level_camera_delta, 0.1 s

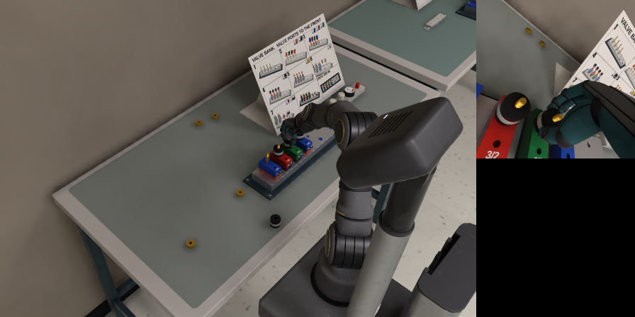R 165 1075 1136, -1 100 0, -39 -1 92, 24, tips 13 22 104, 21 58 105, 6 59 105. Base. Camera 1173, 0 71 70, 100 0 0

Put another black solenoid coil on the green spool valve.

R500500500500500500501t500499500i500501500m500501500 B500500500
